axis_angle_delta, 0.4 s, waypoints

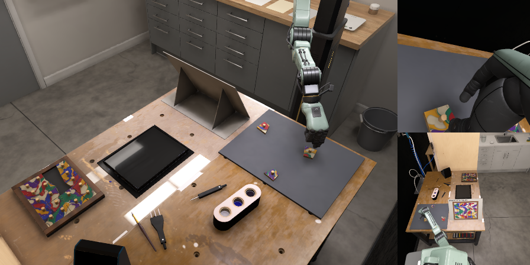R -322 658 92, 0 -1 -100, -68 73 0, 17, tips 20 31 149, 20 82 150, 8 52 90, -13 49 80. Base. Camera -463 1687 1027, 41 -59 -69, -82 -57 0

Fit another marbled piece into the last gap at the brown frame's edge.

position: -0.2 -0.2 -2.7; rotation: 0.80 0.22 0.56 0.7; thumb: 0.0 0.0 0.0; index: 0.0 0.0 0.0; middle: 0.0 0.0 0.0; ring: 0.0 0.0 0.0
base: 0.0 0.0 0.0
